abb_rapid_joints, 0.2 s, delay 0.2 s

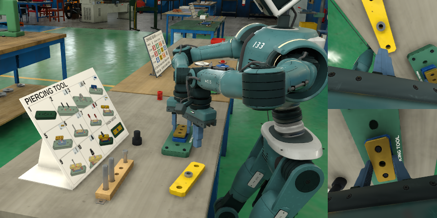R joints 75 26 -92 115 -105 88 15, 349 -44 55, -1 1 -100, -96 27 1, 44. L joints 100 58 -108 134 88 -80 106, 320 202 114, -1 1 -100, 51 -86 -1, 0. Torso joints 435. Base. Camera 457 1170 574, -3 -94 -34, -100 2 3
T_ROB_R: MoveAbsJ [75.4,25.6,-91.5,114.6,-104.5,88.1,14.8], vmax, fine, tool0;
T_ROB_R: g_MoveTo 43.5;
T_ROB_L: MoveAbsJ [100.4,58.0,-107.8,134.2,88.1,-80.2,105.8], vmax, fine, tool0;
T_ROB_L: g_MoveTo 0.0;
Set_torso [434.9];
Set_base [0.0,0.0,0.0];

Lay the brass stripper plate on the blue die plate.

T_ROB_R: MoveAbsJ [74.7,25.6,-92.1,114.1,-105.5,87.4,14.6], vmax, fine, tool0;
T_ROB_R: g_MoveTo 33.6;
T_ROB_L: MoveAbsJ [100.3,58.0,-107.8,134.1,88.1,-80.2,105.7], vmax, fine, tool0;
Set_base [-0.1,0.2,0.0];
